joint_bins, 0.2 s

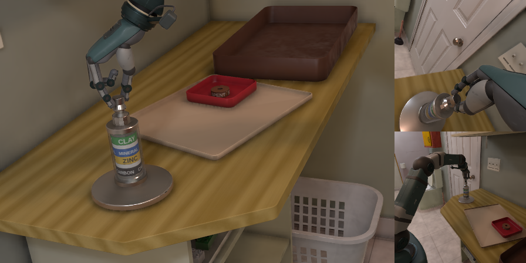R joints -17 36 63 44 0, 724 221 190, 0 0 -100, 96 30 0, 2, tips 4 33 125, 26 56 126, 6 44 76. Torso joints 530. Base. Camera 374 1159 565, 20 -89 -42, -98 -17 -10

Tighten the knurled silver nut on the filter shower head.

128 128 128 128 128 0 128 128 128 128 129 128 128 128 128 128 128 128 128
